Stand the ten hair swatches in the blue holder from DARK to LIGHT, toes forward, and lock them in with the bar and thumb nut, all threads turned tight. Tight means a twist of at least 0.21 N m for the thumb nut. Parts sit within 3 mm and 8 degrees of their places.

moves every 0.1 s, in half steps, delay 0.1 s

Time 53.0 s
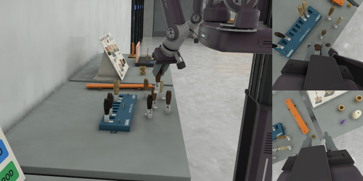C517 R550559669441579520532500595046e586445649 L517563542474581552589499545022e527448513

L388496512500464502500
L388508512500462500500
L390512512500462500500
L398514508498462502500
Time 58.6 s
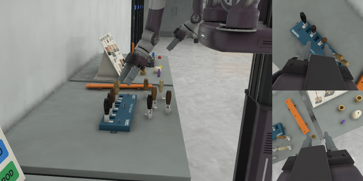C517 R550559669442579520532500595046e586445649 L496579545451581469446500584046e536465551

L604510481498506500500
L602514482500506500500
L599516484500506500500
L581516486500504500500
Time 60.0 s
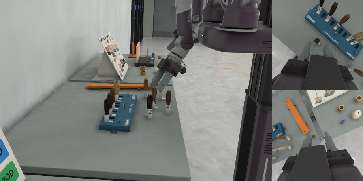C517 R550559669442579520532500595046e586445648 L523583541449581471451500587046e553467560

L493522493
L485544487
L480550483500502500500
L481542485
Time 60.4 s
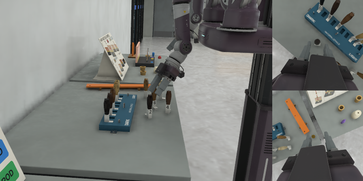C517 R550559669442579520532500595046e586445648 L520590540449581471452500588046e549475560

L486530489
L490520490
L495510495
hold
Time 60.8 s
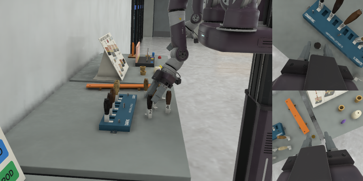C517 R550559669442579520532500595046e586445648 L518596538449581472452500588046e546480558

hold
L502498498500500500466
hold
hold
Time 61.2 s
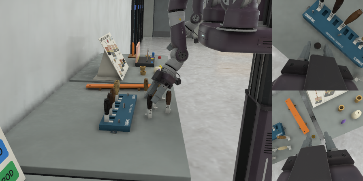C517 R550559669442579520532500595046e586445649 L518596538449581472452500588022e546480558

hold
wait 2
L500476498500508500500
L496454501500516500500
L488448500500526500500
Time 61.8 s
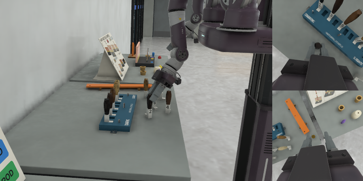C517 R550559669442579520532500595046e586445649 L517592538448581474456500590021e546475557

L481452498500534500500
L473456497500538500500
L467460498500540500500
L463464499500540500500
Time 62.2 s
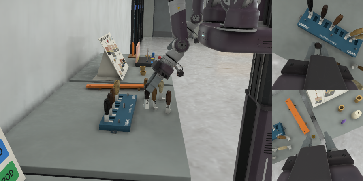C517 R550559669441579520532500595046e586445649 L512581538442581490483500599021e541466549

L463468497500538500500
L463470497500538500500
L460470496502538502500
L460470496502538500500
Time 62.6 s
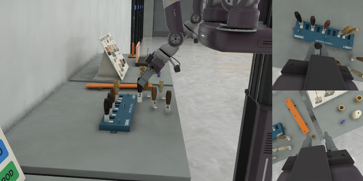C517 R550559669441579520532500595046e586445649 L504575538442581505509501600021e534459537

L460472496500538500500
L460474496500538500500
L460474496502540500500
L460472494502540500500
